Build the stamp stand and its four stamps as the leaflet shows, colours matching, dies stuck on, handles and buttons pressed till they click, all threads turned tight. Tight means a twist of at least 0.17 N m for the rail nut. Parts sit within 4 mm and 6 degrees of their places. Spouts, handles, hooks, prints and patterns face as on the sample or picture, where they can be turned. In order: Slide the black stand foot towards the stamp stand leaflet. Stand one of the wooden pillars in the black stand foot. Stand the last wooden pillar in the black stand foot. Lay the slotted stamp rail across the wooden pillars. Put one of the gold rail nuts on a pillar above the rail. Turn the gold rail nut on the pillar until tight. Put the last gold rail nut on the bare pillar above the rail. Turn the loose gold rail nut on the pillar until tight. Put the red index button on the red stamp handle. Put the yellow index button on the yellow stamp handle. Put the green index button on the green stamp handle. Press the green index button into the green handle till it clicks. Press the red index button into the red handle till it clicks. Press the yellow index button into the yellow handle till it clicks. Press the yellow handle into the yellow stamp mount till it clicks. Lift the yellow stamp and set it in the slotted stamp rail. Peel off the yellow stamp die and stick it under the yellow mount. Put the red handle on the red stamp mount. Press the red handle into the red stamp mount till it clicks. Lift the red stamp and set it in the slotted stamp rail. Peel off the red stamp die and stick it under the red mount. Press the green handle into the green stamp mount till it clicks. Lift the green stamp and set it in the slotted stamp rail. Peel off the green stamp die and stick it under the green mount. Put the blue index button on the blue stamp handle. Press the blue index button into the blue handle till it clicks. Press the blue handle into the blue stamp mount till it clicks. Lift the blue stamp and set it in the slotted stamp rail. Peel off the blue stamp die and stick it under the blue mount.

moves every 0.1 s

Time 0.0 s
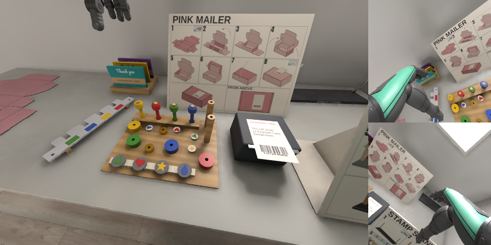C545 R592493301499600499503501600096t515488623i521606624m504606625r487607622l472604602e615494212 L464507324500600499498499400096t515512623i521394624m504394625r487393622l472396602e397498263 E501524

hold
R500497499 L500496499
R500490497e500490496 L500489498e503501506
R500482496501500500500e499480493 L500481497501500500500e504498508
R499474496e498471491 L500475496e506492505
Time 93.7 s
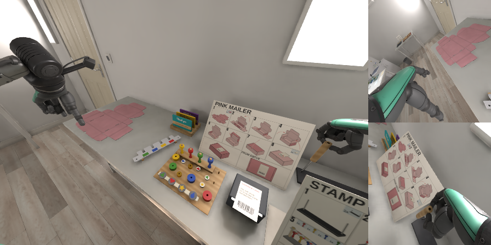C536 R617580322499600499495501600004t517532607i518558608m507545563r490543556l478542551e625537214 L400560340500600501584501445096t515512623i524394624m506393625r490460566l479461559e373533258 E509531

R532502516
R530503520
R528504523
R525504522e497487525
R519503517
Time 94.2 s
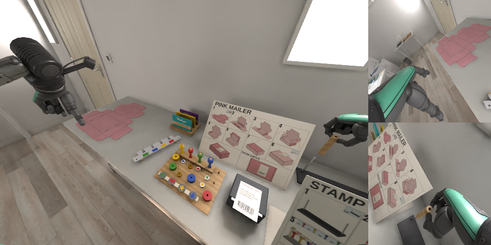C536 R633582332499600499495501600004t517532607i518558608m507545563r490543556l478542551e624532225 L400560340500600501584501445096t515512623i524394624m506393625r490460566l479461559e373533258 E509531

R512501511
R505501505
hold
hold
R500500499
hold
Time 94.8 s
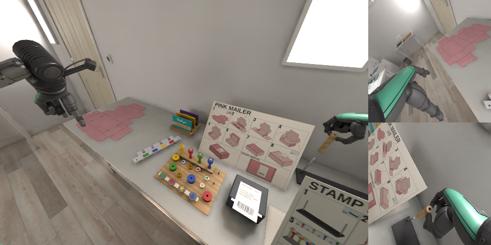C536 R636583335499600499495501600004t517532607i518558608m507545563r490543556l478542551e624531229 L400561340500600501584501445096t515512623i524394624m506393625r490460566l479461559e373533258 E509531

hold
hold
R500504500
R500509499
R499515499t500503498i501495498m500500501r500500501l501499501
R499518499
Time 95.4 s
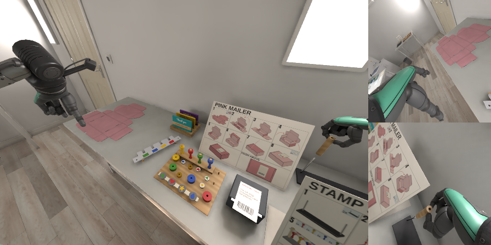C536 R636587335499600499495501600004t517532607i518558608m507545563r490543556l478542552e624532228 L400561340500600501584501445096t515512623i524394624m506393625r490460566l479461559e373533258 E509531

R499516499t500502498m500500502r500500501
R500510499r500500501l500500501
R500504499
hold
hold
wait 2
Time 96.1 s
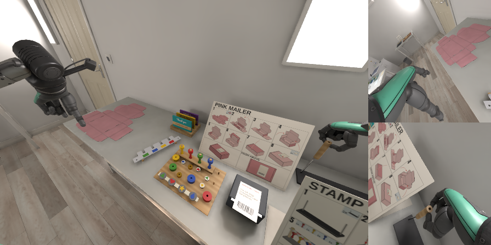C536 R636591334499600499495501600004t517533607i518558609m507545565r490543558l478541553e624533228 L400561340500600501584501445096t515512623i524394624m506393625r490460566l479461559e373533258 E509531

R500502502
R501504504
R502505503
R502505502m500499501r500499501l501499501
R501505501
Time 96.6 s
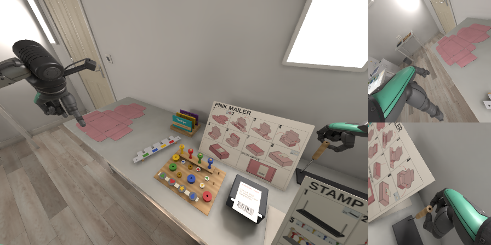C536 R636594335499600499495501600004t517533607i518558609m507544566r490542558l479541553e624533230 L400561340500600501584501445096t515512623i524394624m506393625r490460566l479461559e373533258 E509531

R501505501
hold
R500501500
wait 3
R500501499
R500502499
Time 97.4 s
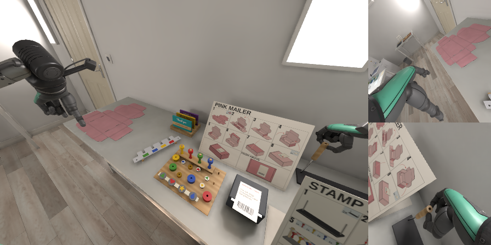C536 R637595336499600500495500600004t517533607i518558609m507544566r490542559l479540554e624533230 L400561340500600501584501445096t515512623i524394624m506393625r490460566l479461559e373533258 E509531

R500503500
R500503500
hold
hold
hold
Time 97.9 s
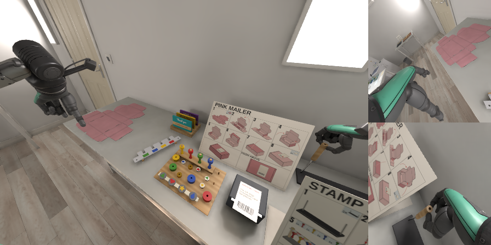C536 R637596336499600500495500600004t518533607i518558608m507544566r490542559l479540554e624534231 L400561340500600501584501445096t515512623i524394624m506393625r490460566l479461559e373533258 E509531

hold
hold
R502502500500500502500
R503501500500500504500
R505501500500500505500
R505500500500500506500t500502500
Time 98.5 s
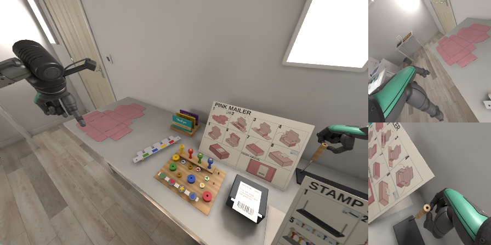C536 R638596336493600500495500600000t517534605i519554606m507544566r490542559l479540554e623534231 L400561340500600501584501445096t515512623i524394624m506393625r490460566l479461559e373533258 E509531

R504500500500500505500i500499500m500500501r500500501
R503499500500500504500l500500501
Rt500504501i500497502m500500508r500499507l500499506
Rt500505501i500497501
hold
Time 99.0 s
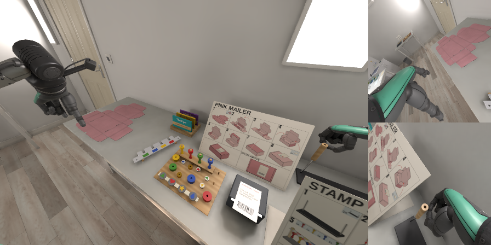C536 R638596336489599500495500600000t517539607i519552608m507543573r490540565l479539559e623534233 L400561340500600501584501445096t515512623i524394624m506393625r490460566l479461559e373533258 E509531

Rt500504500
Rt500501499i500498499
Rt501502498i501497498m500500498r500500498l500500498
Rm500500497r500500497
R501500499t500501499i500499499
R503500498t500495502i499506500m499500500r499500500
R503500497t499488500i498515500m499500502r500500502l501500501
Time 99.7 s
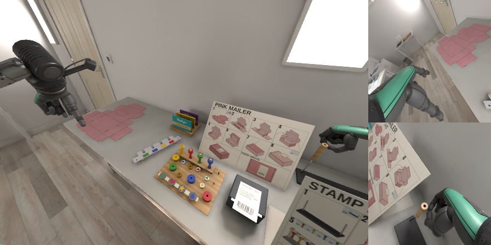C536 R639596335489599500495500600000t518537607i519555607m506544572r490540564l478539558e623535233 L400561340500600501584501445096t515512623i524394624m506393625r490460566l479461559e373533258 E509531

R502499498t500486500i498517500r500500502l500500502
Rm500500502r500500502
Rt500495500l500500501
hold
hold
R499500500500500499500
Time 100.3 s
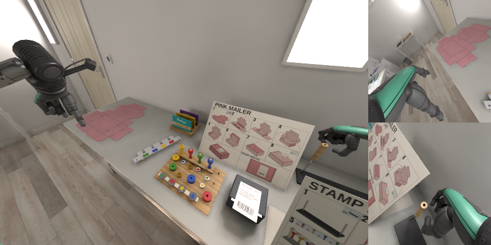C536 R640596335489599500495500600017t517524606i517570608m506544574r490540566l478539560e623535232 L400561340500600501584501445096t515512623i524394624m506393625r490460566l479461559e373533258 E509531

R498501499500500497500
R496501497501500496500
R494501497501500494500
R493500498501500494500
R492500499501500495500
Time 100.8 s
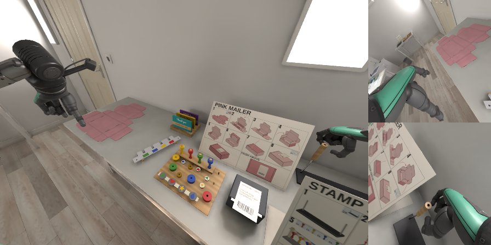C536 R637597334498600501495499600017t517524606i517570608m506544574r490540566l478539560e624535229 L400561340500600501584501445096t515512623i524394624m506393625r490460566l479461559e373533258 E509531

R492500501
R492500503
R494500503
hold
R499500500
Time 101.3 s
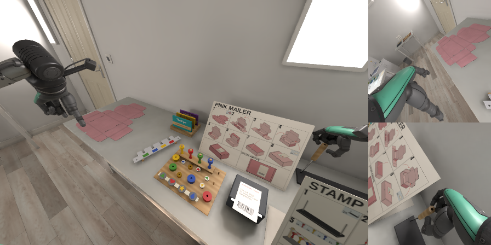C536 R634597335499600501495499600017t517524606i517570608m506544574r490540566l478539560e624535229 L400561340500600501584501445096t515512623i524394624m506393625r490460566l479461559e373533258 E509531

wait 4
R499500500t500503500i500497500
Rt500505500i500495500
hold
R500499500i500495500
Ri500495500
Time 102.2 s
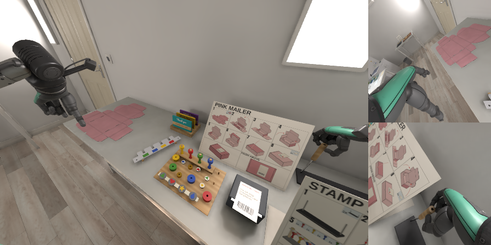C536 R634597335499600501495499600010t517529607i518565608m506544574r490540566l478539560e624535229 L400561340500600501584501445096t515512623i524394624m506393625r490460566l479461559e373533258 E509531

Rt500502500i500495500
Rt500503500i500495500
Rt500503500i500497500
Rt500500499i500498499
Rt501502498i501496497m500500497r500500497l500500498
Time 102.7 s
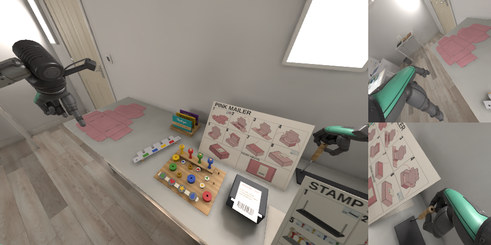C536 R634597335499600501495499600006t517531607i518561609m506544574r490540566l478539560e624535229 L400561340500600501584501445096t515512623i524394624m506393625r490460566l479461559e373533258 E509531

Rl501500497
Rt501504498i501495498m500500497r500500497
Rt500503499m500500497r500500497l501501497
Rm500500497
Rm500500497r500500497l500500498
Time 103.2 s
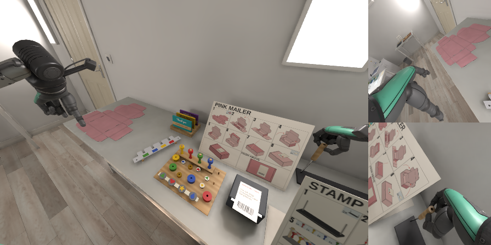C536 R634597335499600501495499600005t518532606i518560608m506544569r490540561l479540555e624535229 L400561340500600501584501445096t515512623i524394624m506393625r490460566l479461559e373533258 E509531

Rm500500497r500500497l500500498
R503500500
R506500501m500501498r500501498l500501498
R507500502
R506500502
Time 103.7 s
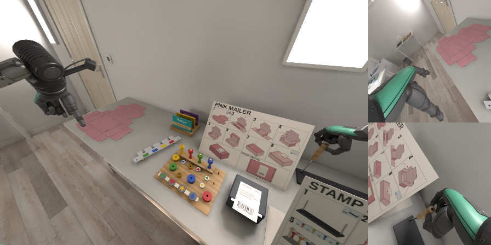C536 R636597335499600501495499600005t518532606i518560608m506544565r490541558l478541552e624535230 L400561340500600501584501445096t515512623i524394624m506393625r490460566l479461559e373533258 E509531

R504500501
hold
hold
hold
hold
R499500500t500503498m500500499r499501499
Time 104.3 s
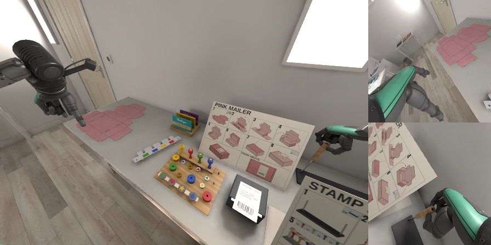C536 R637597336499600501495499600005t518532606i518560608m506545565r490541558l478541552e624535230 L400561340500600501584501445096t515512623i524394624m506393625r490460566l479461559e373533258 E509531

R498500501l500501499
R499500499i501494497m500500498r500501499
R500500498r500501499
R502501498
R503501500
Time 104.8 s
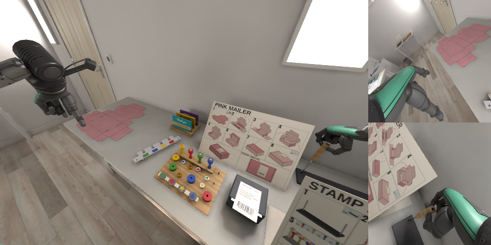C536 R637597335499600501495499600005t518532606i518560608m506545563r490543556l478542551e624535230 L400561340500600501584501445096t515512623i524394624m506393625r490460566l479461559e373533258 E509531

R502502502
R500502503
R498502502
R497502499
R498503498
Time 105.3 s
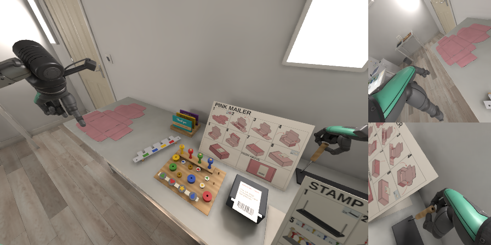C536 R637598336499600501495499600005t518532606i518560608m506545563r490543556l478542551e624535230 L400561340500600501584501445096t515512623i524394624m506393625r490460566l479461559e373533258 E509531

R501501498
hold
R501500500
hold
hold
hold
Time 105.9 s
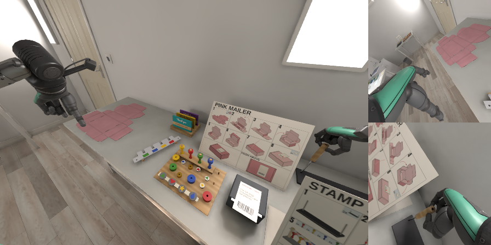C536 R637598336499600501495499600005t518532606i518560608m506545563r490543556l478542551e624535230 L400561340500600501584501445096t515512623i524394624m506393625r490460566l479461559e373533258 E509531

R500506500
R500512500
R500520500
R500526500
R500529500
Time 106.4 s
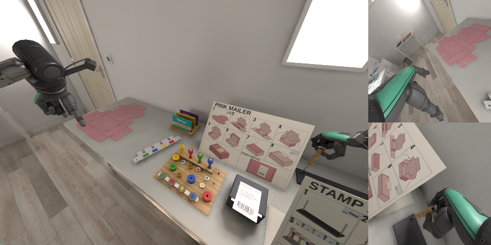C536 R637606336499600501495499600005t518532606i518560608m506545563r490543556l478542551e623536232 L400561340500600501584501445096t515512623i524394624m506393625r490460566l479461559e373533258 E509531

R500528500
R500528499e498503507
R500526499
R500520500
R500514500
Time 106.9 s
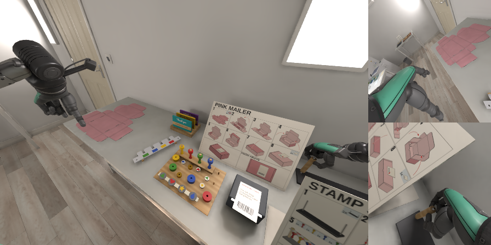C536 R637620336499600501495499600005t517532606i518560608m506545563r490543556l478542551e622539236 L400561340500600501584501445096t515512623i524394624m506393625r490460566l479461559e373533258 E509531

R500509500t500500499i501496499m500500501r500500501l501500501
R500507500i501497499m500500503r500499502l501499502
R499504500m500499504r500499503
Rl500499502
R500501499
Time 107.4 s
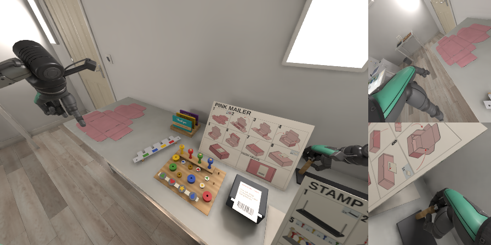C536 R637622336499600502495498600005t517532606i519560608m506544566r490542559l478541554e622540237 L400561340500600501584501445096t515512623i524394624m506393625r490460566l479461559e373533258 E509531

Rt500501500i500496498
Rt500502500
Ri500495498m500501499r500500499l501500499
Ri501496498
Rt500500499i500499499m500500499l500500499
R500500499t500499500i500501500m500499501r500500501l500500501
Rt500498500i500501500r500500501
Rt500497500i500502500l500500501
